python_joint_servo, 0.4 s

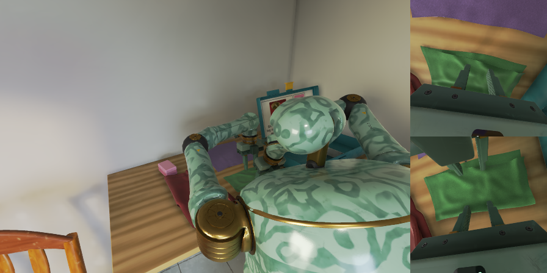R joints 142 19 -107 125 -121 84 -107, 505 -24 35, 40 8 -91, 18 -98 -1, 37. L joints 124 6 -93 74 142 -112 113, 594 -9 36, -8 -1 -100, 16 -99 0, 38. Torso joints 87. Base. Camera -150 305 544, 91 -14 -40, -18 -98 -8
right.servo_j([2.472, 0.325, -1.860, 2.178, -2.113, 1.468, -1.865])
right.gripper.move(0.037)
left.servo_j([2.165, 0.111, -1.631, 1.285, 2.472, -1.957, 1.970])
left.gripper.move(0.038)
torso.move(0.087)
base.move(0.000, 0.000, 0.000)

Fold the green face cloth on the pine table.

right.servo_j([2.440, 0.322, -1.894, 2.191, -2.164, 1.449, -1.827])
left.servo_j([2.128, 0.125, -1.640, 1.324, 2.419, -1.917, 1.970])
